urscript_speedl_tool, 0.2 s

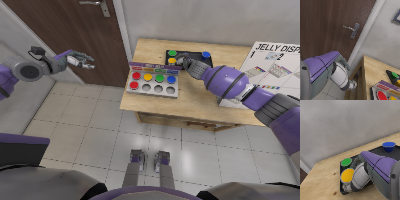R 144 463 490, -66 63 42, 54 0 84, 29, tips 15 15 124, 15 76 125, 7 43 67, -10 41 59. L -283 362 371, 76 61 22, 34 -8 -94, 22, tips 15 -21 124, 15 -73 125, 7 -43 74, -10 -41 66. Base. Head 3 65. Camera 504, 0 90 43, 100 0 0

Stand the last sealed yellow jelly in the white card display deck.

speedl(in_tool([0.135, -0.008, -0.106, 0.00, 0.00, 0.00]), a=5) # right
rq_move(216) # right
set_thumb([0.000, 0.000, 0.000]) # right
set_index([0.000, 0.000, 0.000]) # right
set_middle([0.000, 0.000, -0.009]) # right
set_ring([0.000, 0.005, -0.007]) # right
speedl(in_tool([0.000, 0.000, 0.000, 0.00, 0.00, 0.00]), a=5) # left
rq_move(195) # left
set_thumb([0.000, 0.000, 0.000]) # left
set_index([0.000, 0.000, 0.000]) # left
set_middle([0.000, 0.000, 0.000]) # left
set_ring([0.000, 0.000, 0.000]) # left
set_base([0.000, 0.000, 0.00])
set_head([0.00, 0.00])
